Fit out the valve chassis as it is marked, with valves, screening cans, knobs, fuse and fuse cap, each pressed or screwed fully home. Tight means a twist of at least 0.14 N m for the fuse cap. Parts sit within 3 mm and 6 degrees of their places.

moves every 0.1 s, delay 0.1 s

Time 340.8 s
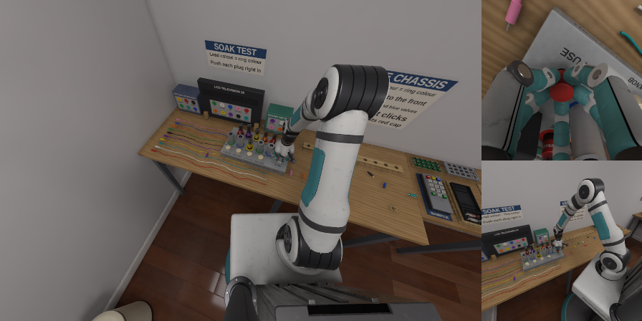C557 R555694383499600500422499562019t500483646i516496646m510515646r490515646l483495646e550549323

hold
R501501499500503500500
R501501499500510500500
R501501499500523500500
R501501499500537500500
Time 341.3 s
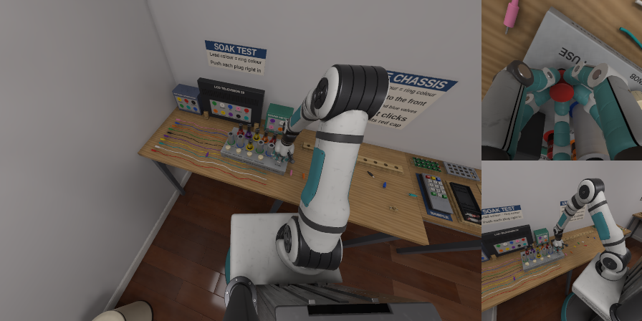C557 R555694383499600500429499570019t500483646i516495646m511514646r490515646l483495646e550549323

R500501499500546500500
R500501499500551500500
R501501499500553500500
R501501499500554500500t500516491m484484487r514482486l515509491
R501501499500554500500
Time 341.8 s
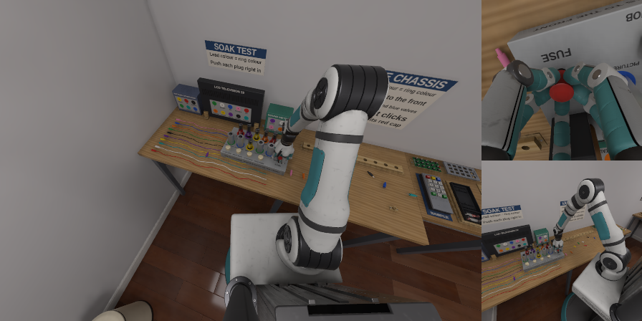C557 R555694383500600501508499600019t500483646i516495646m511514646r490515646l483495646e550549323

R501501499500554500500
R501501499500553500500
R501501499500553500500
R501501499500554500500
R501501499500554500500
